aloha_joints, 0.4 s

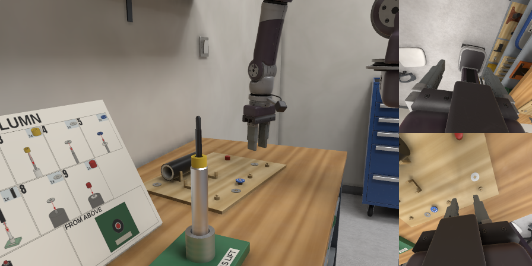R joints 115 45 24 98 3 10 -4, -95 -533 90, -1 -4 -100, -92 40 -1, 38. L joints -5 15 27 112 0 26 5, 381 157 232, 0 0 -100, 0 -100 0, 94. Torso joints 810. Base. Camera 879 -250 356, -88 -43 -22, -44 90 -2
[-0.096, 0.263, 0.463, 1.958, 0.001, 0.459, 0.095, 1.00, 2.001, 0.790, 0.411, 1.719, 0.050, 0.175, -0.071, 0.40, 0.810, 0.000, 0.000, 0.000]

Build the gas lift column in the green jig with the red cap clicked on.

[-0.094, 0.285, 0.428, 1.981, -0.001, 0.449, 0.095, 1.00, 2.074, 0.964, 0.351, 1.497, 0.009, 0.270, -0.017, 0.40, 0.811, 0.000, 0.000, 0.000]
